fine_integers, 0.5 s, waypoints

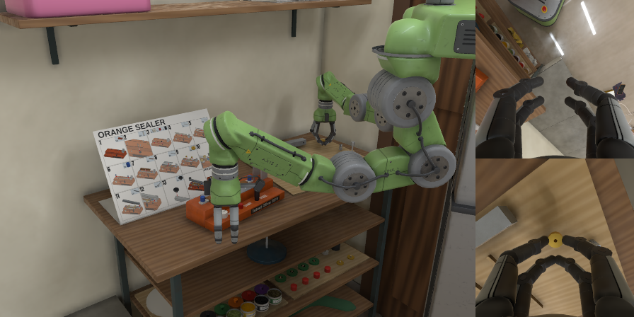R 409 -602 51, 0 0 -100, -92 -40 0, 19, tips 18 -16 146, 18 19 146, -18 6 146, -18 -5 146. L 423 358 145, 0 0 -100, -43 90 0, 35, tips 18 25 147, 18 -25 147, -18 -25 147, -18 25 147. Base. Camera 31 1192 716, 37 -85 -38, -92 -39 -1
40879,-60212,5055,26243,-17227,77,1865,1834,-1564,14615,1842,1901,14600,-1842,609,14555,-1842,-520,14560,42294,35809,14462,6891,-30649,-80,3465,1842,2540,14659,1842,-2525,14676,-1842,-2524,14676,-1842,2530,14675,0,0,0

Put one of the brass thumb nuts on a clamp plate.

46070,-42948,12057,30041,-9248,-47,405,1835,-699,14285,1842,663,14160,-1842,-506,14066,-1842,626,13988,42288,35915,14420,6891,-30645,-42,3591,1842,2596,14666,1842,-2557,14694,-1842,-2556,14693,-1842,2562,14693,-6,-16,-2
